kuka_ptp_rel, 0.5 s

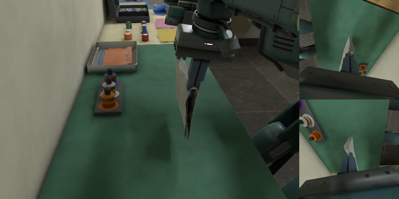R joints 91 25 -71 119 -89 97 2, 363 -20 183, 16 18 -97, -99 -1 -16, 2. L joints 116 60 -97 128 -75 82 -22, 366 182 185, 16 -17 -97, 99 1 16, 2. Torso joints 268. Base. Camera 478 773 449, -3 -89 -45, -100 4 -1

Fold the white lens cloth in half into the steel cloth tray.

R: PTP_REL {A1 -0.85, A2 7.15, A3 1.38, A4 2.82, A5 0.27, A6 0.32, A7 -4.67}
R: GRIP(0.0)
L: PTP_REL {A1 0.72, A2 -8.55, A3 -1.04, A4 -2.27, A5 -1.17, A6 -2.65, A7 5.71}
L: GRIP(0.2)
